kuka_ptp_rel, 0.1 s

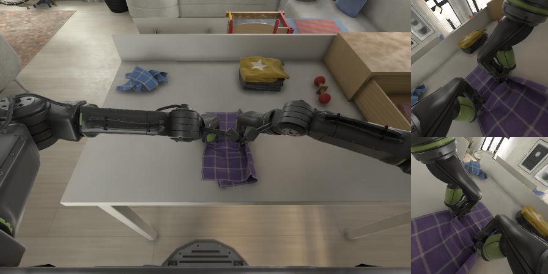R joints 62 51 -79 116 49 -54 45, 454 -116 865, -4 11 -99, 88 47 2, 0, tips 15 40 123, 22 51 126, 5 55 123, -12 46 120, -27 49 110. L joints 76 25 -97 110 37 -65 81, 447 -25 865, -3 -12 -99, -94 33 -1, 0, tips 11 -48 121, 22 -51 126, 4 -59 123, -12 -50 121, -27 -52 110. Torso joints 417. Base. Head 0 54. Camera 94 -1 1376, 59 0 -81, 0 -100 0

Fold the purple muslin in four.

R: PTP_REL {A1 0.93, A2 0.30, A3 0.53, A4 0.91, A5 1.06, A6 -1.10, A7 0.03}
L: PTP_REL {A1 0.87, A2 0.20, A3 0.72, A4 0.75, A5 1.17, A6 -0.82, A7 -0.30}
